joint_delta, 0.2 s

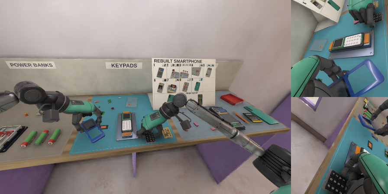R joints 38 54 -29 115 87 -78 -42, 440 -166 -4, 0 1 -100, 16 99 1, 23, tips 16 20 107, 17 72 107, 6 44 71, -10 40 63, -21 40 57. L joints 85 48 -73 104 88 -61 -11, 523 73 58, 0 0 -100, -44 90 0, 47, tips 15 -14 124, 24 -76 126, 6 -76 125, -10 -43 56, -22 -42 51. Torso joints 198. Base. Camera 169 -30 414, 78 -29 -55, -32 -95 6

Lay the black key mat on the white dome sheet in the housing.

R509502504505506490509485t500504499i501494499m500500497r500500498l501500498 L500500500501500500500484t501480497i499509499m501509498r500500500l500500500 B500500500
